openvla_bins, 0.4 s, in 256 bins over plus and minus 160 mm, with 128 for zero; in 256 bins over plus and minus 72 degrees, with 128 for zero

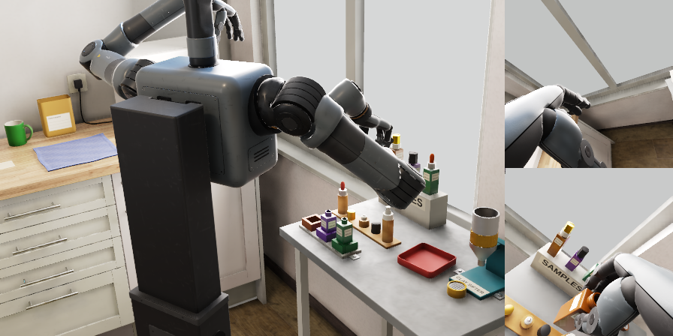R 346 -45 1720, 8 92 39, 87 -26 42, 28, tips 16 22 123, 25 66 125, 6 67 124, -13 42 57. L -76 -385 1816, 6 92 38, -58 34 -74, 96, tips 17 13 122, 29 -106 123, 6 -107 125, -18 -107 121. Camera 898, -6 -92 -38

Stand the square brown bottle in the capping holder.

62 99 138 128 129 129 36 128 128 128 128 128 128 128 128 128 128 128 128 128 128 128 128 128 128 255 128 128 128 128 128 128 128 128 128 128 128 128
